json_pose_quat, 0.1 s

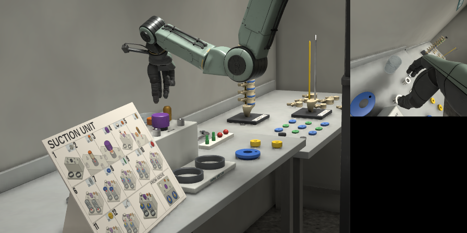R 571 -246 209, 0 2 -100, 16 -99 -2, 78, tips 19 8 149, 31 105 150, 8 104 150, -13 48 79. Base. Camera -186 1564 568, 35 -91 -22, -93 -35 -4
{"arm": {"position": [0.571, -0.246, 0.209], "rotation": [0.009, -0.997, -0.080, -0.001], "gripper": 0.078, "thumb": [0.019, 0.008, 0.149], "index": [0.031, 0.105, 0.150], "middle": [0.008, 0.104, 0.150], "ring": [-0.013, 0.048, 0.079]}, "base": [0.000, 0.000, 0.000]}

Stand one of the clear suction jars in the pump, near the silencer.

{"arm": {"position": [0.598, -0.282, 0.196], "rotation": [0.003, -0.987, -0.162, -0.002], "gripper": 0.090, "thumb": [0.019, 0.002, 0.149], "index": [0.031, 0.110, 0.150], "middle": [0.008, 0.111, 0.150]}}
